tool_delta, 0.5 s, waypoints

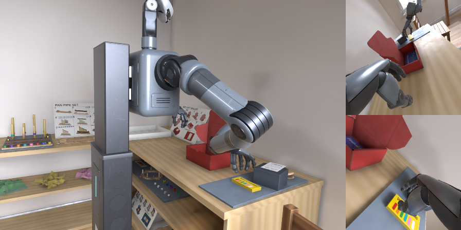R 316 385 1038, 6 100 4, 77 -7 63, 38, tips 19 38 121, 27 88 127, 6 98 125, -20 122 112. L 50 269 1544, -1 100 0, -76 0 65, 50, tips 17 -14 123, 27 -80 124, 6 -80 125, -13 -40 67. Base. Camera 1216, 0 13 99, 100 -3 0

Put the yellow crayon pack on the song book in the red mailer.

R484494542506499523536t498463502i501504498m500495499r503473508 L500496499499500500499t500500500i500500500m500500500r500500500 B500500500
